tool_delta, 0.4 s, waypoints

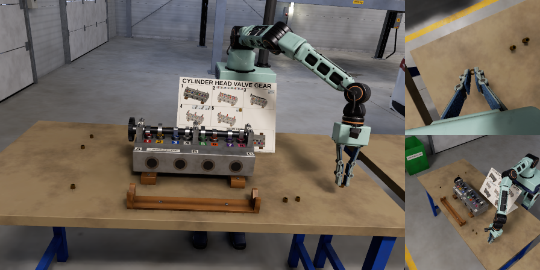R 497 516 910, -2 98 -22, -100 0 7, 12. Base. Camera 1387, 3 39 92, 100 -7 0

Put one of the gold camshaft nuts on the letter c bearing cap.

R471611401496499518495 B500500500
